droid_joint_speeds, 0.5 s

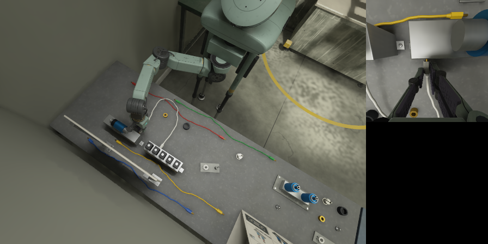R joints 62 104 -80 85 -80 96 26, 775 -175 59, 9 0 -100, -3 -100 0, 14. Torso joints 578. Base. Camera 941 140 968, -34 -14 -93, -54 84 7

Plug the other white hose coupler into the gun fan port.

[-0.08, 0.00, -0.03, -0.12, -0.02, 0.00, -0.05, 1.00, 0.000, 0.000, 0.000, 0.000]
